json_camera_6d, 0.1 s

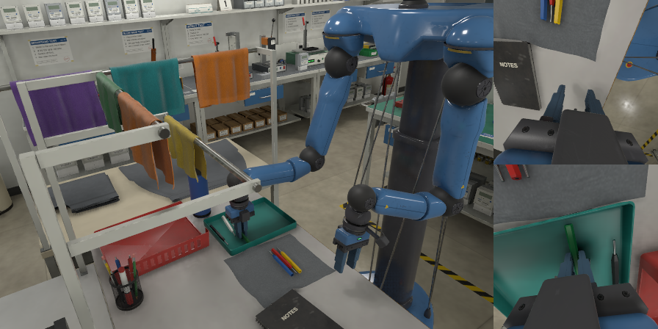R -20 254 1326, 5 89 44, -87 26 -42, 13. L 291 298 1057, -10 93 36, 86 -10 51, 41. Base. Camera 834, -5 -89 -45
{"right": {"position": [-0.020, 0.254, 1.326], "rotation": [0.496, 0.362, -0.789, -0.867, 0.263, -0.424], "gripper": 0.013}, "left": {"position": [0.291, 0.298, 1.057], "rotation": [-0.507, -0.361, 0.783, 0.856, -0.104, 0.507], "gripper": 0.041}, "base": [0.000, 0.000, 0.000]}

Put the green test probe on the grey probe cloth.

{"right": {"position": [-0.020, 0.242, 1.320], "rotation": [0.497, 0.364, -0.788, -0.866, 0.264, -0.424], "gripper": 0.009}, "left": {"position": [0.291, 0.298, 1.057], "rotation": [-0.507, -0.361, 0.783, 0.856, -0.104, 0.507], "gripper": 0.041}, "base": [0.000, 0.000, 0.000]}
